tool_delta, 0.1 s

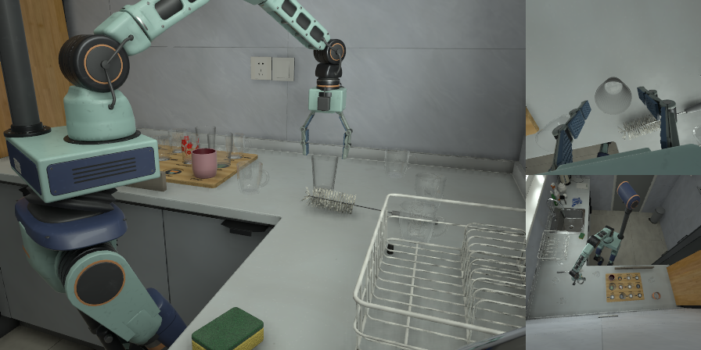R 179 325 1198, 0 100 1, 93 0 -36, 103. Base. Camera 447, 0 31 95, 100 1 0

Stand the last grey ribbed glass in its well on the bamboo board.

R500500523 B500500500
